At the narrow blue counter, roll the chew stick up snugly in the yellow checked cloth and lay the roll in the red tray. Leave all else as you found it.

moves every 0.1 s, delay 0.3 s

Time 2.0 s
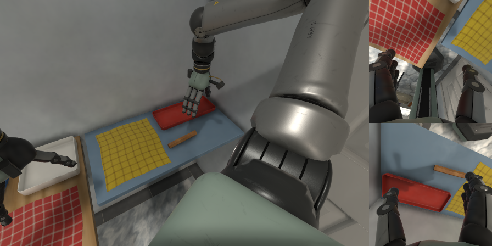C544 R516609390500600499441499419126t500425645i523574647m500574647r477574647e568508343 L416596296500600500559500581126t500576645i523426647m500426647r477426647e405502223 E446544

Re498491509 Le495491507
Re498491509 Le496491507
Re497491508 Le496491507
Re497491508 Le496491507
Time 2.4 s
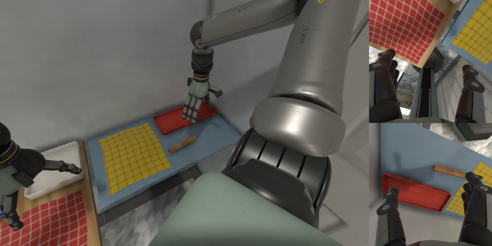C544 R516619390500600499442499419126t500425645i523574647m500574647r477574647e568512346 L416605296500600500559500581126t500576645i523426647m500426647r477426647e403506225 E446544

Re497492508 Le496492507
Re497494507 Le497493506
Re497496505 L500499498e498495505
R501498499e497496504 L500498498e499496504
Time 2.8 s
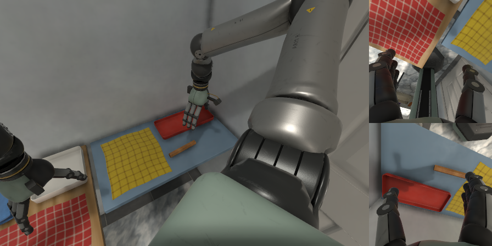C544 R516627390500600499441499419126t500425645i523574647m500574647r477574647e567517349 L416614296501600500559500581126t500576645i523426647m500426647r477426647e401511228 E446544

Re498497504 Le499497504
hold
Re498499503 Le500498503
hold
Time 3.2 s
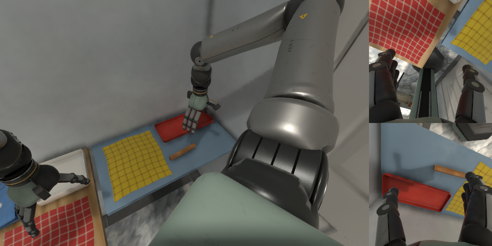C544 R516633390500600499441499419126t500425645i523574647m500574647r477574647e567520351 L416620296500600500559500581126t500576645i523426647m500426647r477426647e400514229 E446544

hold
hold
hold
hold
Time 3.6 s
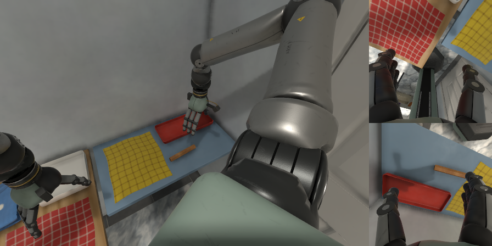C544 R516635390500600499441499419126t500425645i523574647m500574647r477574647e567521352 L416622296500600500559500581126t500576645i523426647m500426647r477426647e399515230 E446544

B503502495
B510507484
B520512470
B529517457
B536521447
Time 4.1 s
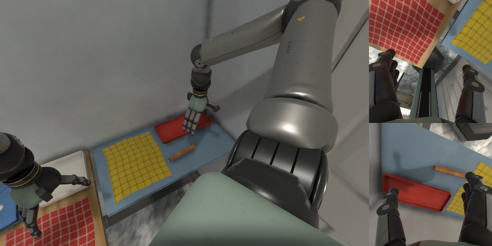C544 R516635390500600499441499419126t500425645i523574647m500574647r477574647e566521353 L415621296500600500559500581126t500576645i523426647m500426647r477426647e399515229 E446544

B541525438
B546527431
B549528426
L502498499 B550528425
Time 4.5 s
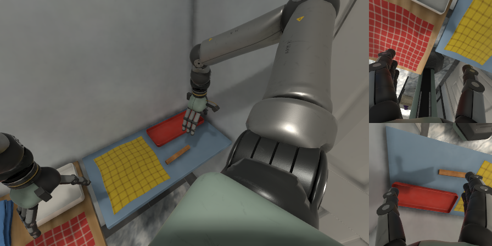C544 R515635390500600499441499419126t500425645i523574647m500574647r477574647e565521354 L415622296501600500559500581126t500576645i523426647m500426647r477426647e401515227 E446544

B549527426
B547526429
B543525435
B538522443
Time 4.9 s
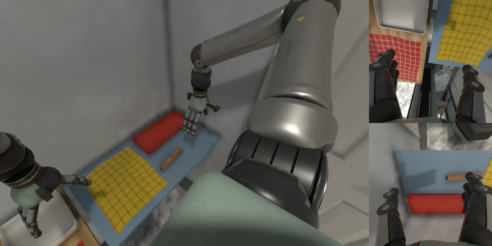C544 R516635390500600499441499419126t500425645i523574647m500574647r477574647e566521354 L416622296501600500559500581126t500576645i523426647m500426647r477426647e402515227 E446544

B530518454
B522514465
B514509478
hold
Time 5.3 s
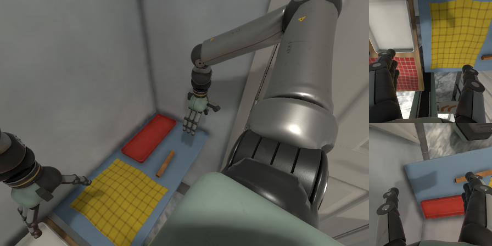C544 R517635390500600499441499419126t500425645i523574647m500574647r477574647e567521353 L416622296501600500559500581126t500576645i523426647m500426647r477426647e402514228 E446544

hold
hold
hold
hold
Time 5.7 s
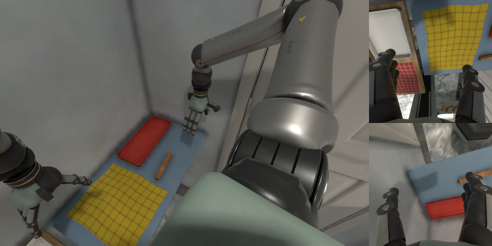C544 R517635390500600499441499419126t500425645i523574647m500574647r477574647e568521352 L416621296501600500559500581126t500576645i523426647m500426647r477426647e400514230 E446544

hold
E510503
E536509
E568517
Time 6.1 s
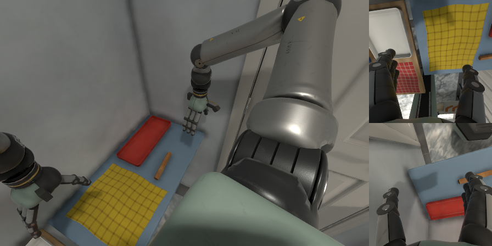C544 R516635390500600499441499419126t500425645i523574647m500574647r477574647e566521352 L415621296500600500559500581126t500576645i523426647m500426647r477426647e399514230 E446544

E594524
E601526
E588523
E557515
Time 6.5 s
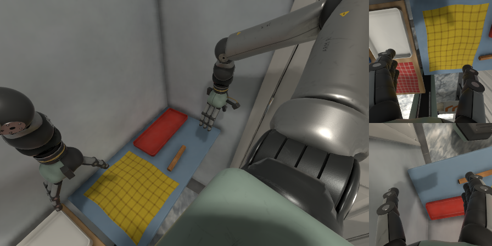C547 R543634386500600499428499430126t500425645i523574647m500574647r477574647e587520339 L428621310500600500572500569126t500576645i523426647m500426647r477426647e401514248 E456547

hold
L500499498
hold
hold
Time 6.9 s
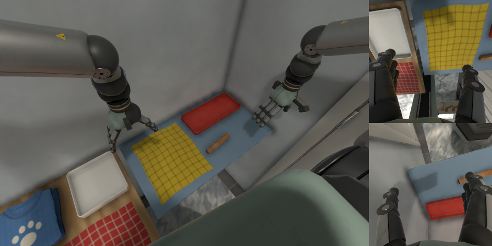C552 R594632363499600500409499459126t500425645i523574647m500574647r477574647e619518304 L460619331500600500592500540126t500576645i523426647m500426647r477426647e413512282 E476552

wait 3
R500499498
R501500497
R502500496500499500500
R503501494500498501500e505506497
R504502493500497501500e507508495
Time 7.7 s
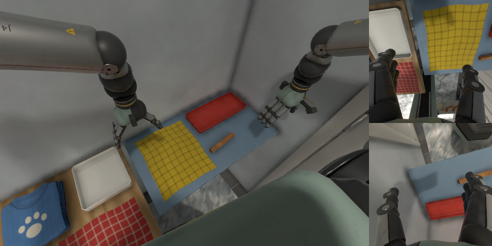C552 R597632361499600500408499461126t500425645i523574647m500574647r477574647e620518302 L462619332500600500592500538126t500576645i523426647m500426647r477426647e414512284 E477552

R505504492501497501500e508510494
R505505491500496501500e509511493
R503507490500496502500e509513493
R501509489500495502500e509516494
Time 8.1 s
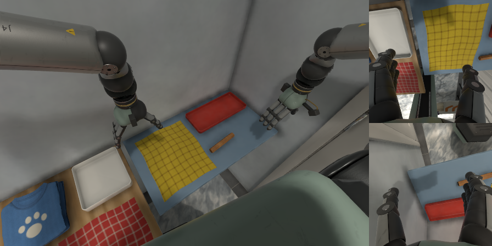C552 R598633359498600500409498458126t500425645i523574647m500574647r477574647e622520300 L462619332500600500592500538126t500576645i523426647m500426647r477426647e414512284 E477552

R499510488500493503500e510517493
R497512488500492503500e510519493
R494514488500491503500e509523495
R490515487500489503500e509525495
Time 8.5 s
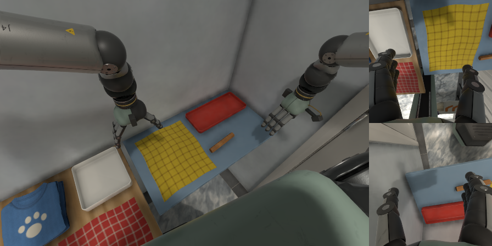C552 R599637355495600499413495451126t500425645i523574647m500574647r477574647e626525296 L462619332500600500592500538126t500576645i523426647m500426647r477426647e414512284 E477552

R487515488500488504500e507526497
R483516489500487504500e505528500
R479516490500485504500e503529503
R474515492500483504500e501530506
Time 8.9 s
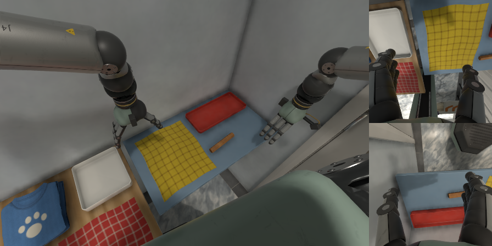C552 R596644351490599498422491439126t500425645i523574647m500574647r477574647e630533293 L462619332500600500592500538126t500576645i523426647m500426647r477426647e414512284 E477552

R471515493501482504500e500528508
R469513494501481504500e497526511
R468510496502479504500e494523514
R467509496502478503500e493524515
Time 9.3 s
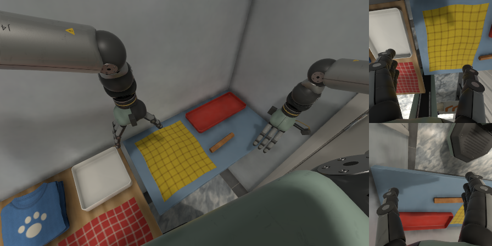C552 R586650347485599495439487422126t500425645i523574647m500574647r477574647e632544294 L462618332500600500592500538126t500576645i523426647m500426647r477426647e414511284 E477552

R467506498503478502500e491520517 Le501501501
R468504499503478502500e489517518
R466501501504475501500e486515522
R469499501504476500500e485509523
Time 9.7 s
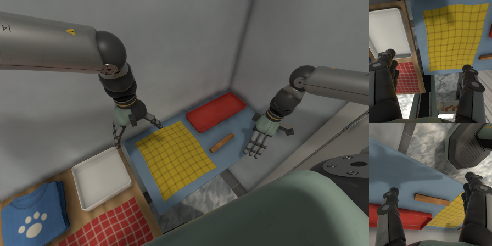C552 R572655346481598493467487407126t500425645i523574647m500574647r477574647e630554298 L462619332500600500592500538126t500576645i523426647m500426647r477426647e414512284 E477552

R474497503505477499500e485506521
R476496504505478499500e485505520
R479495503505479498500e485500520
R482493505505480498500e485497519
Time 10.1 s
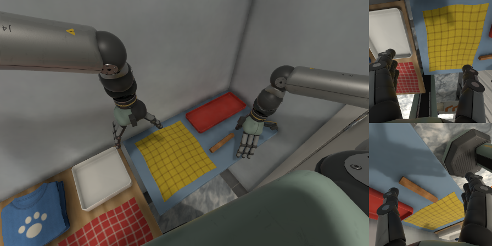C552 R559656347483598492501492400126t500425645i523574647m500574647r477574647e625560306 L462619332500600500592500538126t500576645i523426647m500426647r477426647e414512284 E477552

R484492506505481497500e486496517
R487492505504483497500e486495516
R490492505504485497500e487495514
R492492505504487496500e489494512
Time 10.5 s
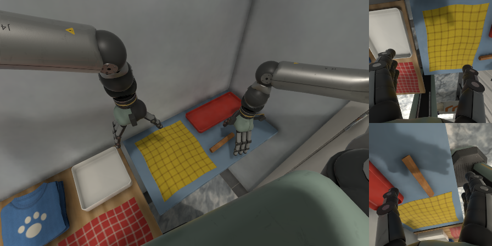C552 R551653349488599495532499405126t500425645i523574647m500574647r477574647e619559314 L462618332500600500592500538126t500576645i523426647m500426647r477426647e414512284 E477552

R493493504504488497500e489496511
R495493504503490497500e491495509
R497494503503492497500e493495507
R497495503503494498500e495496505
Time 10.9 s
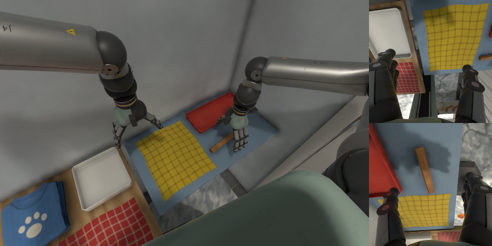C552 R547651352494600499552502415126t500425645i523574647m500574647r477574647e614557320 L462619332500600500592500538126t500576645i523426647m500426647r477426647e414512284 E477552

R498497501501496499500
hold
hold
hold
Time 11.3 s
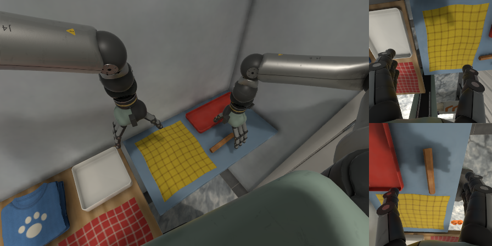C552 R546649354497600503562504421126t500425645i523574647m500574647r477574647e611555322 L462619332500600500592500538126t500576645i523426647m500426647r477426647e414512284 E477552

hold
R499498498
R499497497
hold
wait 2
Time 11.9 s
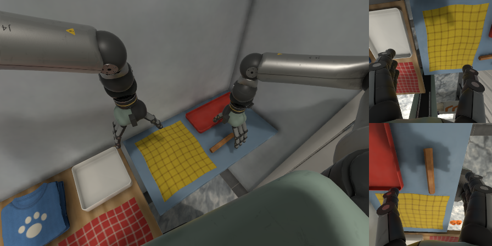C552 R546649354498600502562503422126t500425645i523574647m500574647r477574647e611555323 L462619332500600500592500538126t500576645i523426647m500426647r477426647e414512284 E477552

R500501499t500503500i500497500m500497500r500497500 L499503495500495500500t500497500i500503500m500503500r500503500
R500503499t500506500i500494500m500494500r500494500 L498507491500489500500t500493500i500507500m500507500r500507500
R499504498t500509500i500491500m500491500r500491500 L497512485500482500500t500490500i500510500m500510500r500510500
R499505498t500511500i500490500m500490500r500490500 L497516482500477500500t500489500i500510500m500510500r500510500
R499506499t500510500i500489500m500489500r500489500 L496518480500475500500t500490500i500510500m500510500r500510500
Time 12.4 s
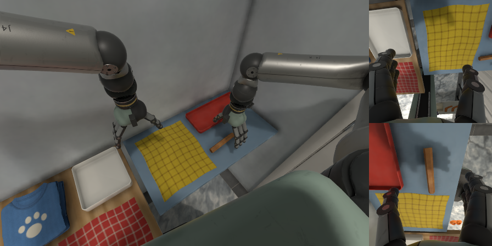C552 R546649354498600502562503422126t500425645i523573647m500573647r477573647e611555323 L462619331500600500591500541126t500575645i523427647m500427647r477427647e414512284 E477552

R500506499501500500500t500508500i500489500m500489500r500489500 L496518480501474500500t500492500i500511500m500511500r500511500
R500506499t500506499i500489499m500489499r500489499 L497518480501474500500t500494500i500511500m500511500r500511500
R500506499t500505499i500489499m500489499r500489499 L497518481500474500500t500494500i500511500m500511500r500511500
R499506499t500506500i500489500m500489500r500489500 L497518481500475500500t500494500i500511500m500511500r500511500e491514501
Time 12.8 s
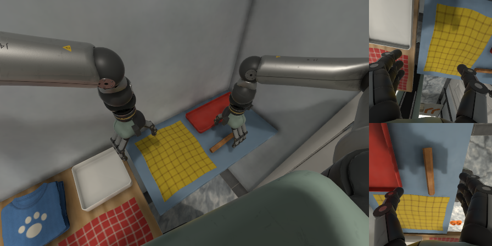C552 R546651354498600502562503422106t500437646i523561647m500561647r477561647e611556323 L461626325500600500574500567107t500563645i523439647m500439647r477439647e408518284 E477552

R499506499t500508499i500489500m500489500r500489500 L496518481500475500500t500493500i500511500m500511500r500511500
R500506499t500509499i500489500m500489500r500489500 L496517481500475500500t500492499i500511500m500511500r500511500
R500506499t500510500i500488500m500488500r500488500 L497517480500474500500t500491499i500505500m500505500r500505500
R499506499t500510500i500488500m500488500r500488500 L497517480500474500500t500490500i500505500m500505500r500505500
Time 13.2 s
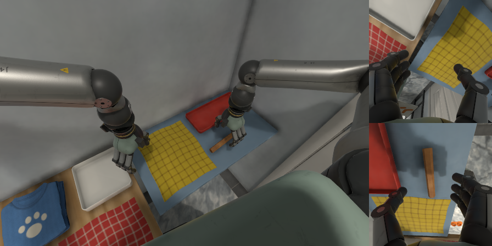C552 R546654354498600503562504422087t500443645i523548646m500548646r477548646e610557323 L460634317500600500543500590087t500557646i523452647m500452647r477452647e403525285 E477552

R499506499t500510500i500495500m500495500r500495500 L496518481500475500500t500490500i500503500m500503500r500503500
R500506498t500510500i500495500m500495500r500495500 L496518481500475500500t500490500i500503500m500503500r500503500
R500506498t500510500i500497500m500497500r500497500 L497518480500474500500t500493499i500505499m500505499r500505499e494516500
R499506499t500511500 L497517480500474500500t500500499i500501500m500501500r500501500e496515500
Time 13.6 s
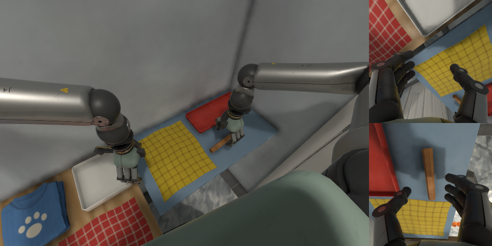C552 R546657354498600503562504422064t500453645i523535647m500535647r477535647e610558324 L458642309500600500506500600070t500548645i523461647m500461647r477461647e399532285 E477552

R499506499t500504500i500497500m500497500r500497500 L497517482500475500500t500499500
R500505499t500514497i500491498m500491498r500491498 L497514485500480500500t500498500
R500503499t500502500i500499500m500499500r500499500 L497510488500486500500
Rt500503500i500499500m500499500r500499500 L498505493500492500500
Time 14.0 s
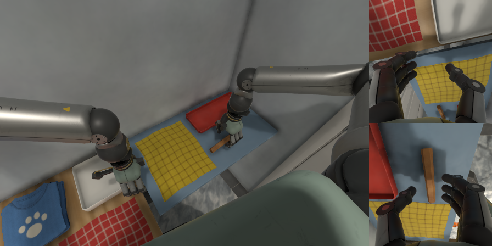C552 R546661354497600503562504422049t500463645i523530647m500530647r477530647e609559324 L457650302500600500468500595057t500540645i523465646m500465646r477465646e397539284 E477552

Ri500504501m500504501r500504501
hold
hold
L500499499
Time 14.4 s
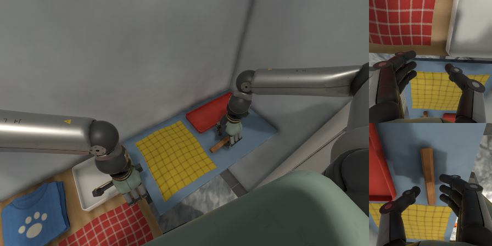C552 R546663354498600503562504422039t500470644i523526646m500526646r477526646e609560324 L456655297500600500447500585057t500538645i523464647m500464647r477464647e395544284 E477552

hold
L500498498
hold
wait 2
R500504499
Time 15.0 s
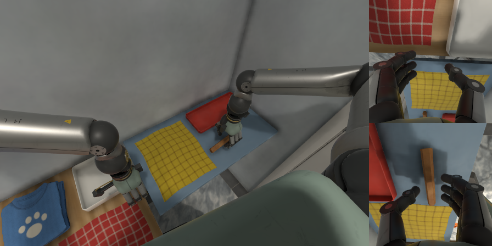C552 R546662354497600503562504422041t500470645i523529647m500529647r477529647e609560324 L456655297500600500447500585056t500538645i523464647m500464647r477464647e395544284 E477552

R500508499500499499500
R500512499
R499513499
R500514498
